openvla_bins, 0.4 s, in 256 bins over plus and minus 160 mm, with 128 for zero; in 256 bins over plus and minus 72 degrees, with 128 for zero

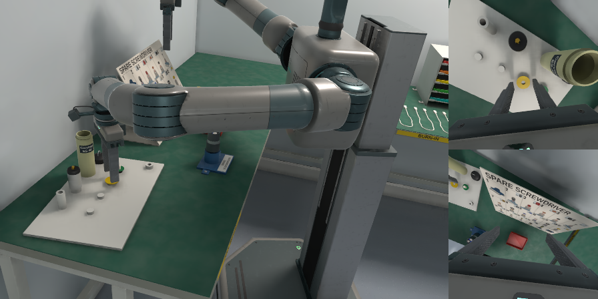R -202 -386 1413, -8 87 49, -7 -50 87, 128. L -331 67 1160, -8 87 49, -50 -46 73, 52. Camera 701, 8 -87 -49

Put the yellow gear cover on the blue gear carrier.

128 128 128 128 128 128 255 127 131 130 128 128 128 103
